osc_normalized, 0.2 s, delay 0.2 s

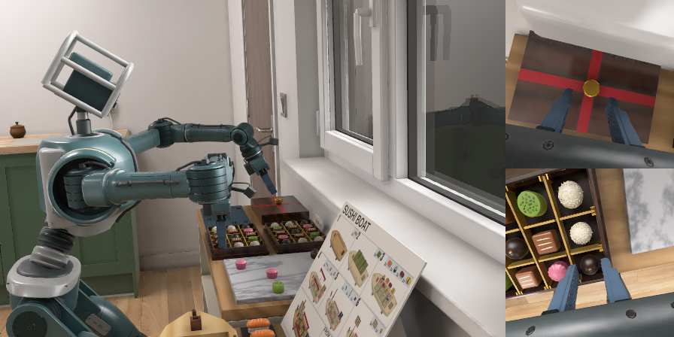R 372 -73 43, 0 0 -100, 1 -100 0, 32. L 576 332 90, 42 1 -91, 1 -100 0, 46. Base. Camera 249 -1777 544, 12 98 -18, 99 -13 -5

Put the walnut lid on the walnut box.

[-0.004, -0.074, 0.189, 0.000, 0.000, 0.000, 0.43, 0.000, 0.000, 0.000, 0.000, 0.000, 0.000, 0.16, 0.000, 0.000, 0.000]
